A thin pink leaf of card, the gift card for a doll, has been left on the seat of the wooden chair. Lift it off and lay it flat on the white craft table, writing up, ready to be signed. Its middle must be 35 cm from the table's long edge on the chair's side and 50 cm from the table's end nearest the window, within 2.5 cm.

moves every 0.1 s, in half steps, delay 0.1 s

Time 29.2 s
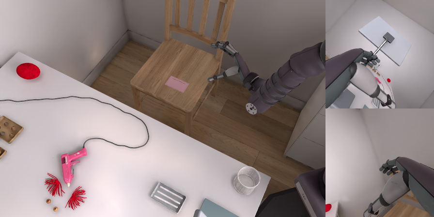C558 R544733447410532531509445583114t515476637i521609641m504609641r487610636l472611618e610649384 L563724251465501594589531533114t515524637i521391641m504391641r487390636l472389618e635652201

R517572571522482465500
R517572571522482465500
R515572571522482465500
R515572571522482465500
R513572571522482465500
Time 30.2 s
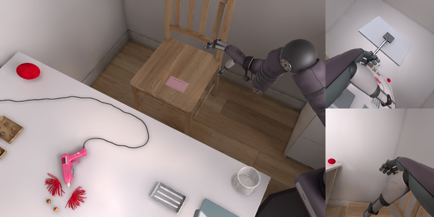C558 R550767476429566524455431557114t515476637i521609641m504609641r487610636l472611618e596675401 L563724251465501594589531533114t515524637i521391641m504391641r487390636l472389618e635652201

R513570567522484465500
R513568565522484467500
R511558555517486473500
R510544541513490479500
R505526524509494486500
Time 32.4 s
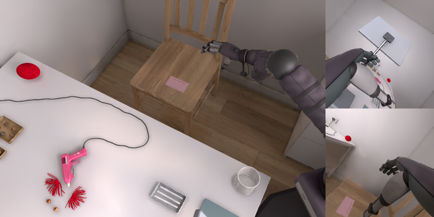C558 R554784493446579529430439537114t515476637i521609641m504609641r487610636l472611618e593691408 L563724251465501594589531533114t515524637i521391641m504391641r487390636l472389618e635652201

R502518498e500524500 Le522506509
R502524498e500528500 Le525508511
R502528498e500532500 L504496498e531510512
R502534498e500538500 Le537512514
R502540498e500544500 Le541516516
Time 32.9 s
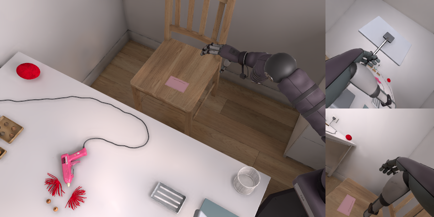C558 R554790493446579529430439537114t515476637i521609641m504609641r487610636l472611618e593697407 L563724251465501594589531533114t515524637i521391641m504391641r487390636l472389618e640654203

R502544498e502548500 Le545520518
R502548500e502552500 Le549522518
R502548500e502554502 Le551526519
R502550500e500556502 Le551528519
R502552498e500556502 L502498498e549530518
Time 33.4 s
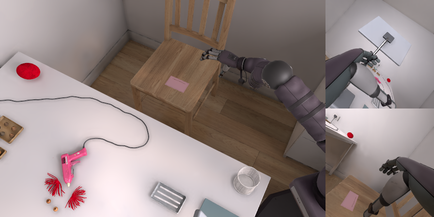C558 R554800493446579529430439537114t515476637i521609641m504609641r487610636l472611618e593708408 L563724251465501594589531533114t515524637i521391641m504391641r487390636l472389618e650659207

R502554498e500556502 Le549532518
R502554498e500556502 Le549534518
R502552498e500556500 Le549536518
R502548498e500554500 Le547538518
R502546498e500550500 Le547538518
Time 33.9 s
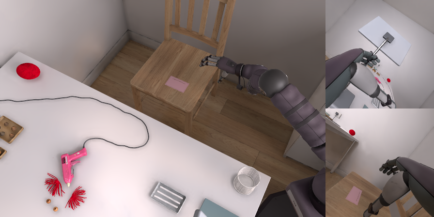C558 R554812493446579529430439537114t515476637i521609641m504609641r487610636l472611618e593719408 L563724251465501594589531533114t515524637i521391641m504391641r487390636l472389618e661666211

R502542498e502548500 Le545540516
R502538500e502544500 L502500498e539538516
R500534500e500538500 L502500498e533534512
R500528500e500534500 Le526528509
R500522498e500526500 Le520522507
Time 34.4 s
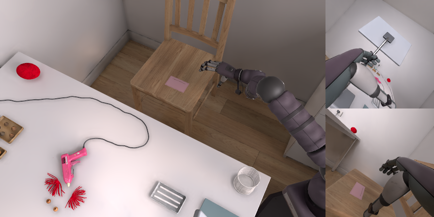C558 R554821493446579529430439537114t515476637i521609641m504609641r487610636l472611618e593728407 L563724251465501594589531533114t515524637i521391641m504391641r487390636l472389618e669673214

R502516498e500520500 L502500498
R502510498
hold
hold
hold
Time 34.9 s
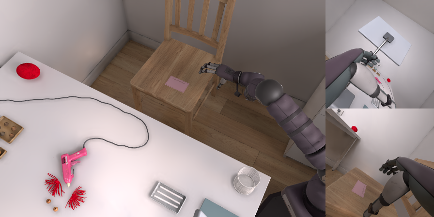C558 R554824493446579529430439537114t515476637i521609641m504609641r487610636l472611618e593730407 L563724251465501594589531533114t515524637i521391641m504391641r487390636l472389618e671675214

Rt502501500i500501500
Rt522515504i501512496m500506500r500502500
Rt557550497i503526489m500525498r499510498l499504498
Rt569586476i504533483m500541491r497525493l496508495
Rt540608452i504530481m500544483r496537486l491516488
Rt495594449m500532482r496534482l488524477
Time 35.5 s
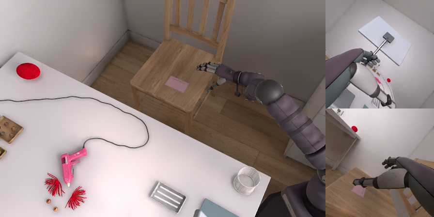C558 R554824493446579529430439537074t590559617i525644624m504651632r485636629l468618614e593731407 L563724251465501594589531533114t515524637i521391641m504391641r487390636l472389618e671675214

Rt475557467i502512490m500519485l491517483
Rt478524488i501509491m500509491r499510491
Rt487508497r499506494l498504495
R500502500r499505495
R496512502498500498500
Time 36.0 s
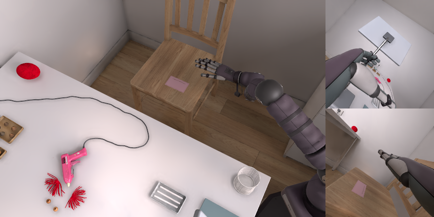C558 R554824493446579529430439537032t562618583i527659610m504670616r482660612l459634600e593731407 L563724251465501594589531533114t515524637i521391641m504391641r487390636l472389618e671675214

R488528503496500494500
R478554509495500488500
R465574512491500484500
R459592516489500479500
R455598518489500477500
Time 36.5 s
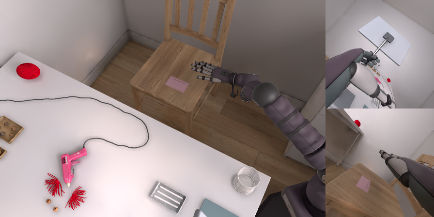C558 R549837495453585524425447540032t561618583i527659610m504670616r482661611l459634599e591739409 L563724251465501594589531533114t515524637i521391641m504391641r487390636l472389618e671675214

R455600518489500477500
R455602518489500477500
R455602518489500477500
R455600518489500477500
R459594516491500480500
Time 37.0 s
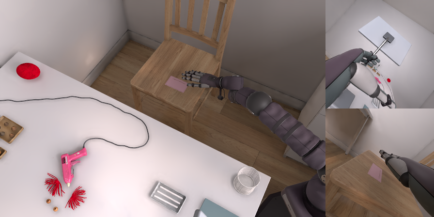C558 R540859498469594516417465544032t561618583i527659610m504670616r482661611l459634599e590758410 L563724251465501594589531533114t515524637i521391641m504391641r487390636l472389618e671675214

R469584513493500484500
R480568509
R488554505
R494540504
R496532502
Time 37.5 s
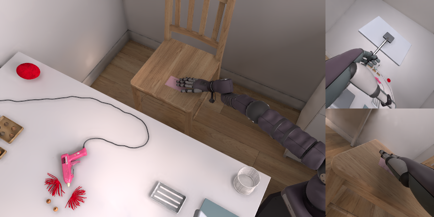C558 R535874500476596512415473545032t561618583i527659610m504670616r482661611l459634599e595776412 L563724251465501594589531533114t515524637i521391641m504391641r487390636l472389618e671675214

R498522502
R500516500
hold
hold
Rm501499502
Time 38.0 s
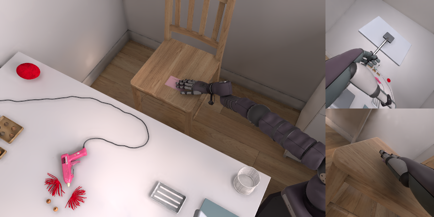C558 R535878500475596513415472545032t561618583i527659610m504672615r482661611l459634599e596780411 L563724251465501594589531533114t515524637i521391641m504391641r487390636l472389618e671675214

hold
Rm501498503
hold
R504498496
R508498494
R523498487
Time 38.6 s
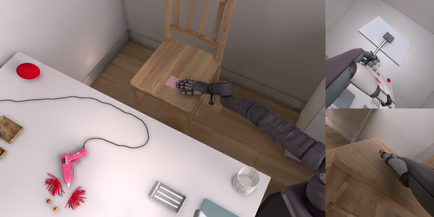C558 R535878500475596513415472545033t561618583i527659610m504672615r482661611l459634599e596780411 L563724251465501594589531533114t515524637i521391641m504391641r487390636l472389618e671675214

R541498478e476464495
R558498471e474450493
R566498465
R568498463
R568498463
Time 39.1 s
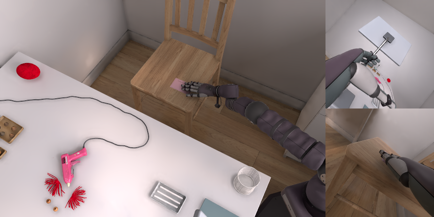C558 R546878494475596513415471545032t561618583i527659610m505672615r482661611l459634599e592770410 L563724251465501594589531533114t515524637i521391641m504391641r487390636l472389618e671676214

R568498463m499497503
R568498463
R568498465
R564498465498500498500m500497503
R554500471
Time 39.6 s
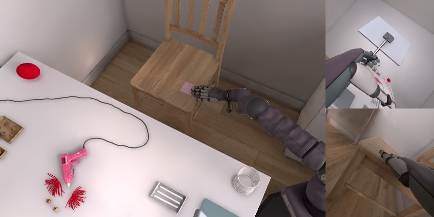C558 R560878487475596513415471545032t561618583i527659610m504671616r482661611l459634599e591763411 L563724251465501594589531533114t515524637i521391641m504391641r487390636l472389618e671676214

R541500478
R525500487
hold
R504494496m500497504
R502488498
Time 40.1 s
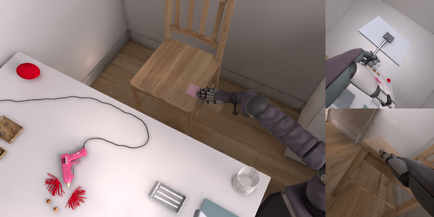C558 R565878484475596513415472545032t561618583i527659610m504671615r482661611l459634599e591761411 L563724251465501594589531533114t515524637i521391641m504391641r487390636l472389618e671676214

R500476500502500504500m500496504
R498464504507502512500
R496456506513502525500m500499500
R496454508518504533500m500503497
R496458508520504537500
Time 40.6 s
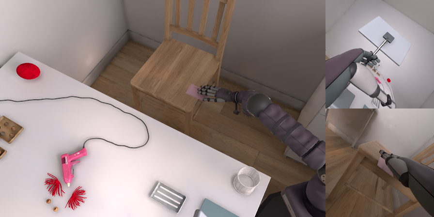C558 R564871485465592519419460544031t561618583i527659610m504668618r482661611l459634599e592759412 L563724251465501594589531533114t515524637i521391641m504391641r487390636l472389618e671676214

R496460510522504537500
R496462510520504537500e514524509
R494464510520502537500
R496470508517502531500
R496476506513502523500
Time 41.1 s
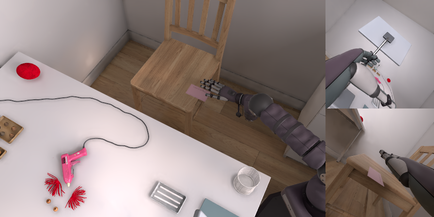C558 R562863488443576533434435538032t561618583i527659610m504670616r482661611l459634599e595763414 L563724251465501594589531533114t515524637i521391641m504391641r487390636l472389618e671676214

R500486502507502514500
hold
hold
R500496500
hold
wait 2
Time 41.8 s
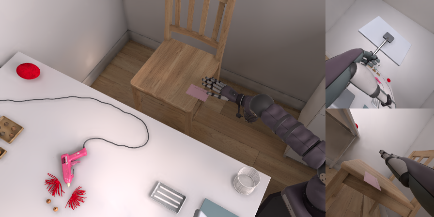C558 R561861489439571535439429536032t561618583i527659610m504670616r482661611l459634599e596765414 L563724251465501594589531533114t515524637i521391641m504391641r487390636l472389618e671676214

hold
R500498498
R498498498
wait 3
Rl500499500
Rt507496502i500497504m500499501
Rt526470517i499484515m501489510r501482515
